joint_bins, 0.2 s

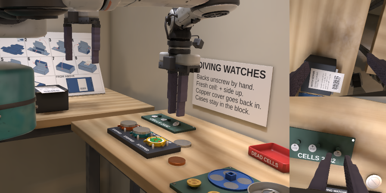R joints 93 24 -101 71 -84 82 -115, 558 -146 55, 0 0 -100, -31 -95 0, 28. L joints 102 39 -91 82 98 -98 43, 527 234 180, 0 0 -100, 0 -100 0, 128. Torso joints 337. Base. Camera -191 -619 277, 77 61 -20, 62 -78 3

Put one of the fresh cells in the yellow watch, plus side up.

126 126 127 125 127 126 127 56 128 128 128 128 128 128 128 255 128 128 128 128
